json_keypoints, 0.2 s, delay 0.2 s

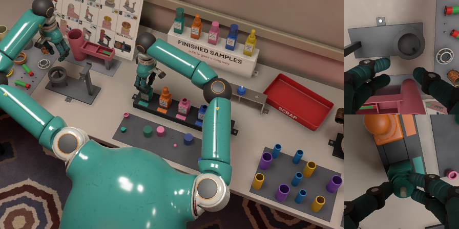R 493 133 107, -2 0 -100, -97 26 2, 19, tips 0 -18 145, 12 17 146, -12 19 146. L 456 482 183, 0 0 -100, 17 99 0, 28, tips 0 23 146, 12 -22 147, -12 -22 146. Base. Camera -477 -301 1520, 52 18 -84, 35 -94 2
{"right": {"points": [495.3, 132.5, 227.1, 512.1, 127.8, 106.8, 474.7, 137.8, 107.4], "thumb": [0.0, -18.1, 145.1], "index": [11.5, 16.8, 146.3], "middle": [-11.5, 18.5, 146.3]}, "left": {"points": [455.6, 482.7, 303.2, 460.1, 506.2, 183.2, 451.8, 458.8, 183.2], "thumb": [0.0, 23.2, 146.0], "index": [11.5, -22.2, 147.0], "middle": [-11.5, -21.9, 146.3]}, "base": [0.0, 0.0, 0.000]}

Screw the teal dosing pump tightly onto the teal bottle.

{"right": {"points": [492.8, 130.9, 226.0, 495.2, 120.7, 105.8, 486.1, 142.4, 106.1], "thumb": [0.0, -2.1, 139.1], "index": [11.5, 5.8, 142.3], "middle": [-11.5, 5.6, 142.2]}, "left": {"points": [455.5, 482.9, 302.9, 459.9, 506.5, 182.9, 451.5, 458.9, 183.0], "thumb": [0.0, 23.2, 145.9], "index": [11.5, -21.8, 147.0], "middle": [-11.5, -22.0, 146.2]}, "base": [-0.1, -0.2, 0.000]}
